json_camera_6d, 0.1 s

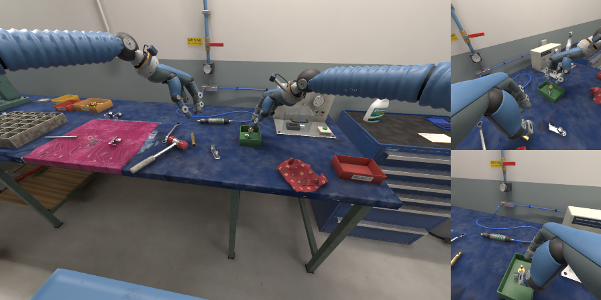R 154 -152 836, -47 69 56, 7 -60 80, 22, tips 27 42 198, 28 109 200, 11 70 120, -18 65 107. L -149 -178 730, 33 85 40, -49 52 -70, 36, tips 26 -44 198, 41 -105 200, 11 -106 199, -18 -65 106. Camera 491, 0 -80 -59
{"right": {"position": [0.154, -0.152, 0.836], "rotation": [-0.881, -0.415, -0.226, 0.075, -0.595, 0.800], "gripper": 0.022, "thumb": [0.027, 0.042, 0.198], "index": [0.028, 0.109, 0.200], "middle": [0.011, 0.070, 0.120], "ring": [-0.018, 0.065, 0.107]}, "left": {"position": [-0.149, -0.178, 0.730], "rotation": [0.810, -0.035, -0.586, -0.486, 0.518, -0.703], "gripper": 0.036, "thumb": [0.026, -0.044, 0.198], "index": [0.041, -0.105, 0.200], "middle": [0.011, -0.106, 0.199], "ring": [-0.018, -0.065, 0.106]}}

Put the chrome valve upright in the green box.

{"right": {"position": [0.186, -0.170, 0.787], "rotation": [-0.882, -0.413, -0.228, 0.071, -0.593, 0.802], "gripper": 0.022, "thumb": [0.027, 0.042, 0.198], "index": [0.028, 0.108, 0.199], "middle": [0.011, 0.070, 0.120], "ring": [-0.018, 0.065, 0.107]}, "left": {"position": [-0.149, -0.178, 0.730], "rotation": [0.810, -0.035, -0.585, -0.486, 0.519, -0.704], "gripper": 0.037, "thumb": [0.027, -0.044, 0.198], "index": [0.041, -0.105, 0.200], "middle": [0.011, -0.106, 0.199], "ring": [-0.018, -0.065, 0.106]}}
